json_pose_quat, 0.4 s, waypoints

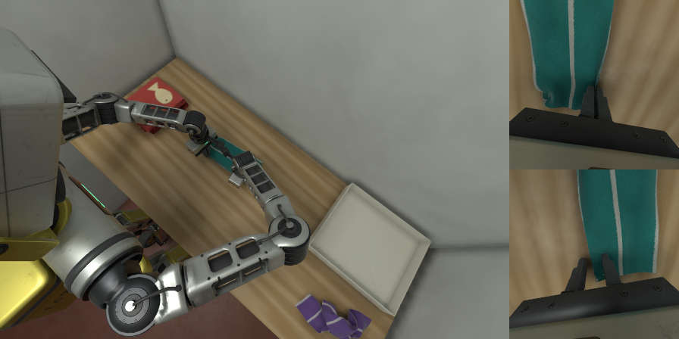R 438 -124 797, 4 11 -99, 99 16 6, 28. L 427 44 795, -1 -10 -100, -100 2 1, 3. Base. Camera 216 -298 1653, 31 17 -94, 64 -77 8
{"right": {"position": [0.438, -0.124, 0.797], "rotation": [0.020, -0.645, -0.762, -0.055], "gripper": 0.028}, "left": {"position": [0.427, 0.044, 0.795], "rotation": [0.037, 0.698, -0.714, 0.032], "gripper": 0.003}, "base": [0.000, 0.000, 0.000]}

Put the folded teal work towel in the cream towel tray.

{"right": {"position": [0.438, -0.124, 0.794], "rotation": [0.016, -0.646, -0.762, -0.047], "gripper": 0.025}, "left": {"position": [0.427, 0.045, 0.793], "rotation": [0.036, 0.698, -0.715, 0.033], "gripper": 0.004}}
